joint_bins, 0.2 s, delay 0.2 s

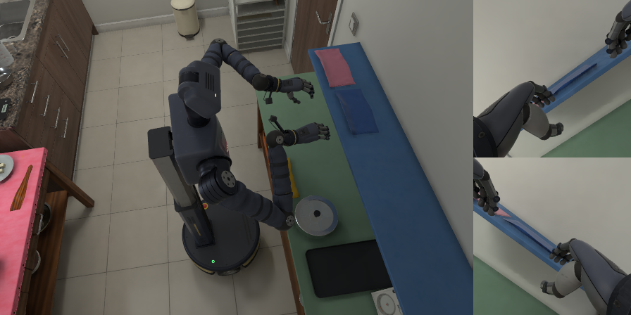R joints 41 17 -56 131 -13 -93 54, 510 -14 1249, 57 9 -82, 81 7 58, 50, tips 15 14 124, 21 79 125, 4 79 126, -13 80 122, -28 82 109. L joints 53 67 -63 139 10 -60 75, 519 190 1249, 56 -14 -82, -81 13 -58, 49, tips 15 -15 125, 21 -79 125, 4 -79 126, -13 -80 121, -28 -82 109. Torso joints 902. Base. Camera 100 -701 2378, 5 50 -86, 98 -19 -6

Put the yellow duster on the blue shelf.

112 139 117 132 111 138 140 140 128 128 128 128 128 128 128 128 128 128 128 128 128 128 128 109 126 119 131 97 126 140 141 128 128 128 128 128 128 128 128 128 128 128 128 128 128 128 128 128 128 128
